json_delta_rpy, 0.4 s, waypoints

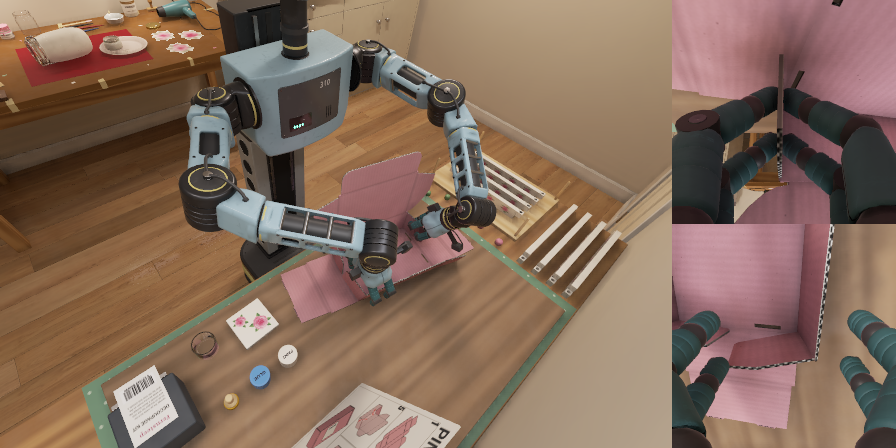R 521 -140 105, -13 21 -97, 97 -19 -17, 83, tips 19 -50 131, 19 50 131, -19 50 131, -19 -50 131. L 468 111 54, -55 1 -83, -2 -100 0, 0, tips 18 4 130, 19 -8 131, -19 -8 130, -19 4 129. Base. Camera 741 -487 782, -45 45 -77, 65 76 6

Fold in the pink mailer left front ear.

{"right": {"position": {"x": -48.7, "y": -91.8, "z": -8.8}, "rotation": {"roll": 15.1, "pitch": -9.2, "yaw": -13.8}, "grip": 0.56, "thumb": {"thumb_x": 0.0, "thumb_y": 11.5, "thumb_z": -0.5}, "index": {"index_x": 0.0, "index_y": -16.3, "index_z": -0.6}, "middle": {"middle_x": 0.0, "middle_y": -15.5, "middle_z": -0.5}, "ring": {"ring_x": 0.0, "ring_y": 14.9, "ring_z": -0.5}}, "left": {"position": {"x": -0.8, "y": 2.4, "z": -3.0}, "rotation": {"roll": -3.6, "pitch": -1.5, "yaw": 0.0}, "thumb": {"thumb_x": 0.3, "thumb_y": -27.0, "thumb_z": -19.0}, "index": {"index_x": 0.0, "index_y": 40.0, "index_z": -33.0}, "middle": {"middle_x": 0.0, "middle_y": 36.0, "middle_z": -25.0}, "ring": {"ring_x": 0.0, "ring_y": -35.0, "ring_z": -31.8}}}
